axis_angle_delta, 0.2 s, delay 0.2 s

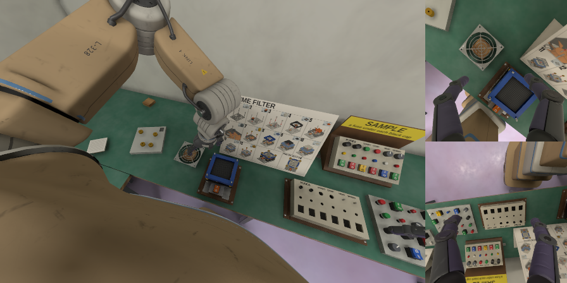R 271 -365 312, 0 0 -100, 0 100 0, 126, tips 0 -74 146, 0 74 147. L 332 204 166, 17 23 -96, 78 -62 -1, 104, tips 0 61 146, 0 -60 147. Base. Head 28 55. Camera 80 31 650, 50 27 -82, 47 -88 0

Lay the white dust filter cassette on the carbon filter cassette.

right position: 0.0 0.1 0.0; rotation: -1.00 -0.01 -0.02 0.1; index: 0.0 0.0 0.0
left position: -2.4 12.2 -1.3; rotation: 0.03 0.15 0.99 17.7; gripper: 10.4; thumb: 0.0 0.0 0.0; index: 0.0 0.0 0.0
base: 0.0 0.0 0.0
